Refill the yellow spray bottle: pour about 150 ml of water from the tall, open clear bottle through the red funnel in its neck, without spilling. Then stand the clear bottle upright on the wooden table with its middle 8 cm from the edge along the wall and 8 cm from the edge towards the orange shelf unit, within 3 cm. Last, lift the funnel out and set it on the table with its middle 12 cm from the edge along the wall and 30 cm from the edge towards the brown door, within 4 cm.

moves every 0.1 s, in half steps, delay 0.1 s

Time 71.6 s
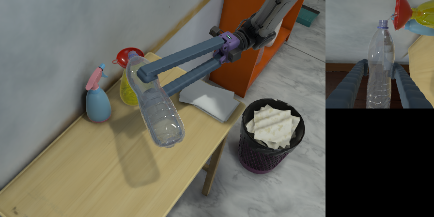C554 R490698407417500444506599491073e587600419

hold
hold
hold
hold
hold
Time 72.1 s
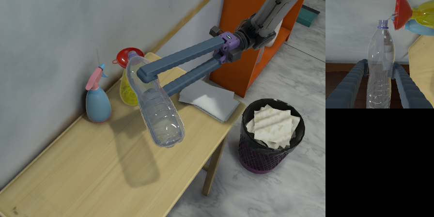C554 R490698407417500444506599491073e587600419

hold
hold
hold
hold
hold
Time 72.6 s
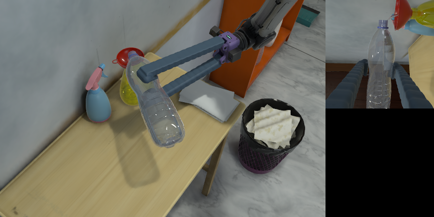C554 R490698407417500444506599491073e587600419

hold
hold
hold
hold
hold
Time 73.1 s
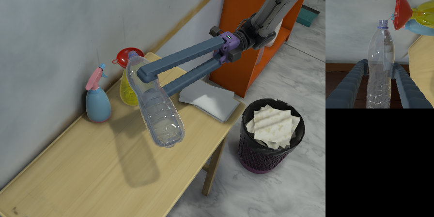C554 R490698407417500444506599491073e587600419

hold
R502494499
R502494499497500499500
hold
hold
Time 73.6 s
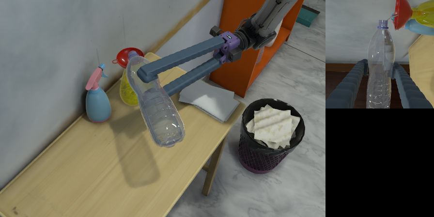C554 R490697407417500444506599491073e587600419

hold
hold
hold
hold
hold
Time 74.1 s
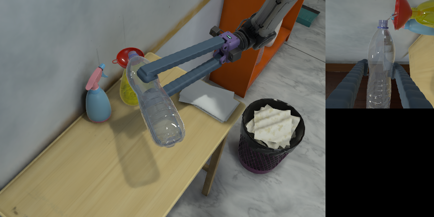C554 R490697407417500444506599491073e587600419

hold
hold
R500494500498500501500
hold
hold
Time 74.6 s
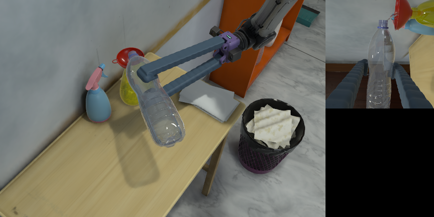C554 R490697407417499444506599490073e587600419

hold
hold
hold
hold
hold
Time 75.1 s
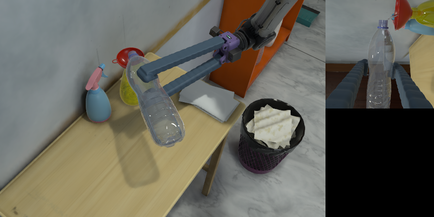C554 R490697407417499444506599490073e587600419

hold
hold
hold
hold
hold
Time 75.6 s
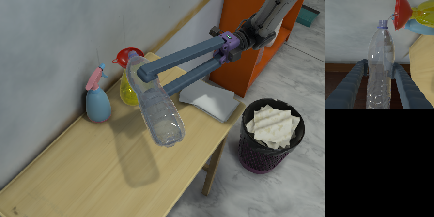C554 R490697407417499444506599490073e587600419

hold
hold
hold
hold
hold
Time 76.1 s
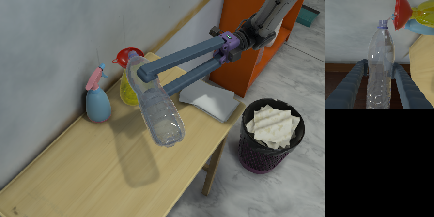C554 R490697407417499444506599490073e587600419

R500496500497500499500
hold
hold
R502494499
hold
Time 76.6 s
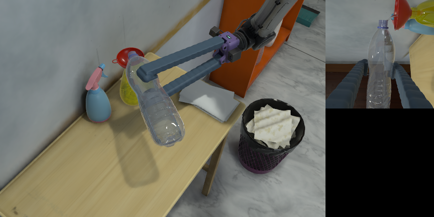C554 R490697407417499444506599489073e587600419

hold
hold
hold
R499500498503500501500
R499504498508500504500
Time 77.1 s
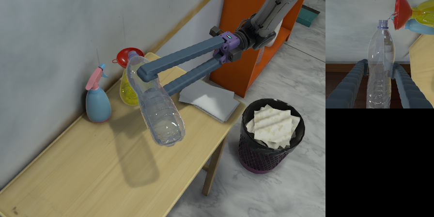C554 R490697407417499444506599489073e587600419

R501510497512500504500
R502512499515500505500
R501512497515500505500
R501512497517500506500
R502512495522500509500
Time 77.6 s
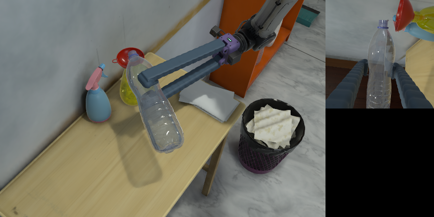C554 R490701406417502445501600503073e587600419

R505514496527500509500
R509512501529500508500
R517508506529500508500
R530496518529502508500
R541490529531504508500
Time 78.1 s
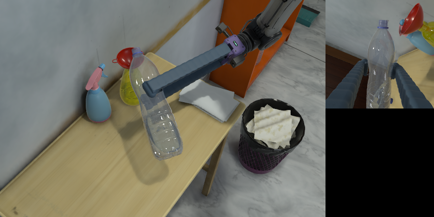C554 R493705407415510448491594532073e589596418

R546484538533506507500
R542482544530506506500
R534486551528504507500
R527488554530504506500
R518490559531506508500
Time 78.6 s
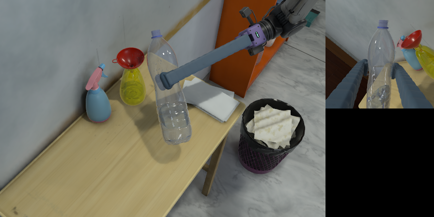C554 R504702419412520458487577562073e601584416

R512490560531508508500
R504494567530508506500
R497494567528506507500
R489496573531506508500
R482498577531508508500
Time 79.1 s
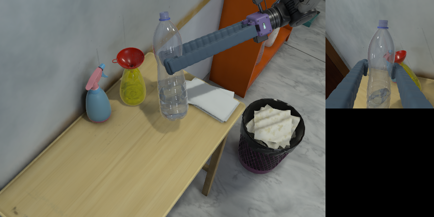C554 R505701437408525470487552584073e606580415

R476500579531508508500
R471502583531510508500
R463504589531510508500
R460504586530508506500
R460510577526508505500
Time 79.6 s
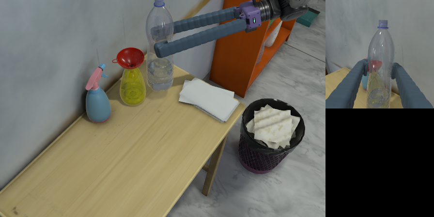C554 R497703460404524484489522597073e604585417

R467518561519508506500
R480526537512506504500
R491530516504504500500
R498526505
R500520500
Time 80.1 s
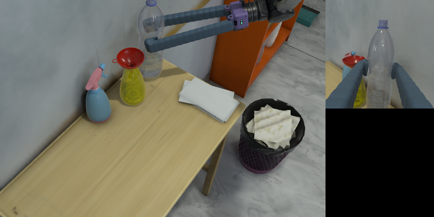C554 R491709472403523491492508599073e600595420

hold
R499500498
R502498499502500499500
hold
hold
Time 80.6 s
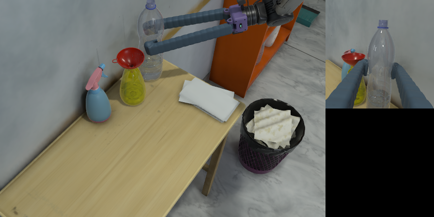C554 R491712472403523492493508599073e600597420

R500498500500500500500
hold
hold
hold
hold
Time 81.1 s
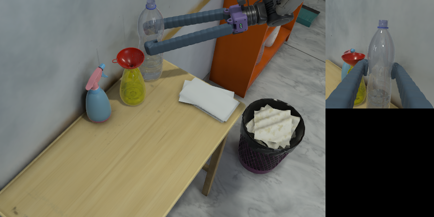C554 R491712472403523492493508599073e600597420

hold
hold
hold
hold
hold
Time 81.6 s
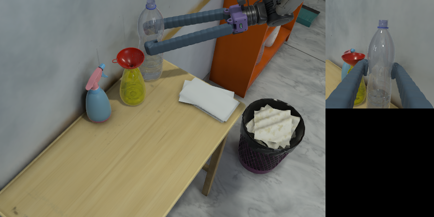C554 R491712472403523492493508599073e600597420

hold
hold
hold
hold
hold
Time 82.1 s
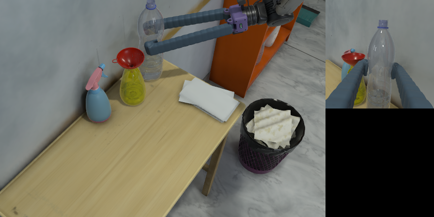C554 R491712472403523492493508599073e600597420

hold
hold
hold
hold
hold
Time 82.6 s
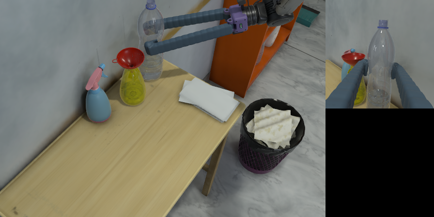C554 R491712472403523492493508599073e600597420

hold
hold
hold
hold
hold
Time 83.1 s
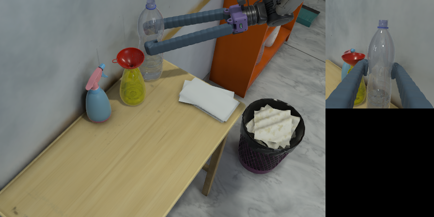C554 R491712472403523492493508599073e600597420

hold
hold
hold
hold
hold
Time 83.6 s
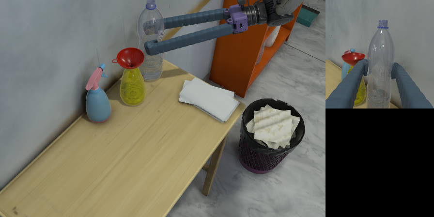C554 R491712472403523492493507599073e600597420

hold
hold
hold
hold
hold
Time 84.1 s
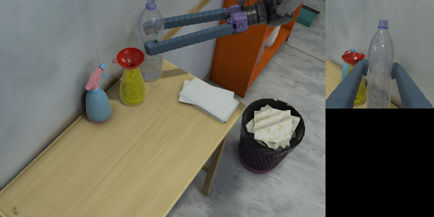C554 R491712472403523492493507599073e600597420

hold
hold
hold
hold
hold
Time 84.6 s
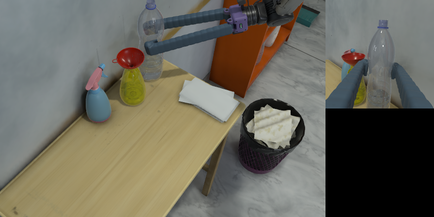C554 R491712472403523492493507599073e600597420

hold
hold
hold
hold
hold
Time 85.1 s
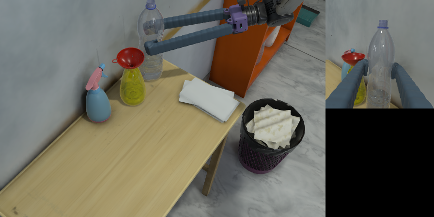C554 R491712472403523492493507599073e600597420

hold
hold
hold
hold
hold
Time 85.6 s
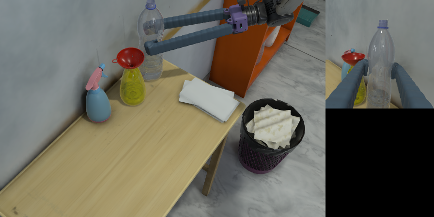C554 R491712472403523492493507599073e600597420

hold
hold
hold
hold
hold
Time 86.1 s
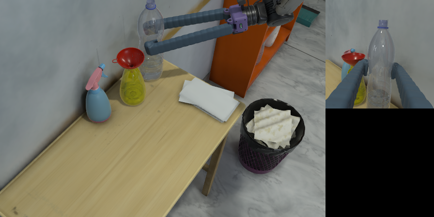C554 R491712472403523492493507599073e600597420

hold
hold
hold
hold
hold
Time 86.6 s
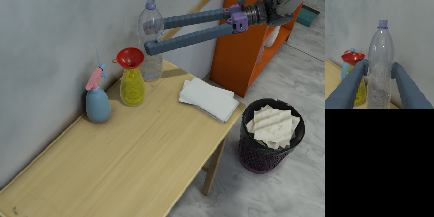C554 R491712472403523492493507599073e600597420

hold
hold
hold
hold
hold
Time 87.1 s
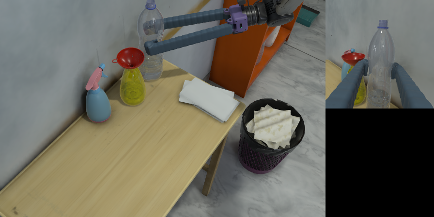C554 R491712472403523492493507600073e600597420

hold
hold
hold
hold
hold
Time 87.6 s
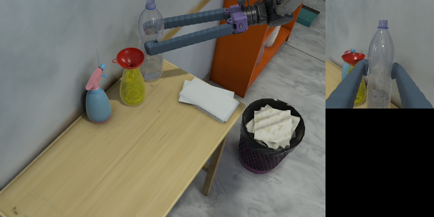C554 R491712472403523492493507600073e600597420

hold
hold
hold
hold
hold
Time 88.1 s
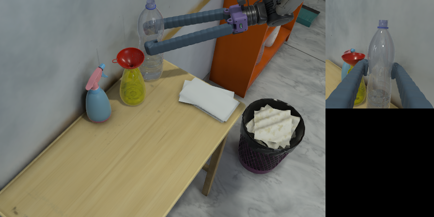C554 R491712472403523492493507600073e600597420

R500498500501500502533
hold
hold
hold
R504496499
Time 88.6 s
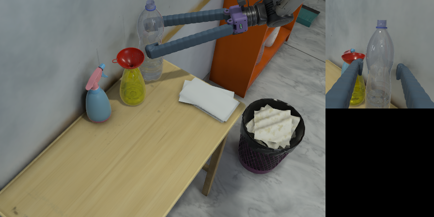C554 R491712472403522492493507600106e600598421

R515488501
R530478501
R551464504
R566454505
R576448503500500500500
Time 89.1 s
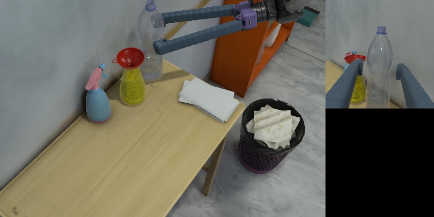C554 R497708472403522492494507600106e604594420

R577444499500502500500
R562440479499510498500
R542438459501518497500
R512446446504522499500
R492460443503524497500
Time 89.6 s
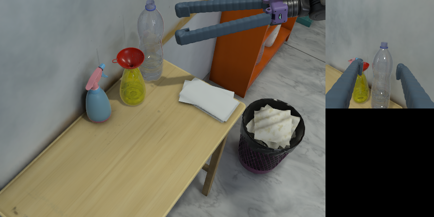C554 R515693468403523502503506600106e617574413

R471474440501524497500
R453482437501526497500
R438498442501528497497
R429510448501526497500
R427516455504524499500
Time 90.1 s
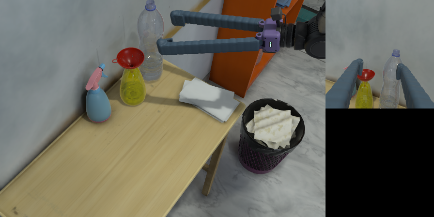C554 R504687450409525532534503594103e605554400

R429520465502522499500
R432522468502520499500
R448520475502516499500
R464516484502510499500
R482506492
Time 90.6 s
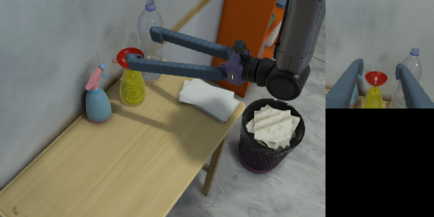C554 R487693442417526549551500586103e574557395

R495500498500502500500
hold
hold
hold
hold
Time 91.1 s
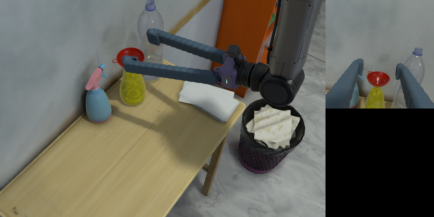C554 R485694441418526551552500585103e569558394

hold
hold
hold
hold
hold
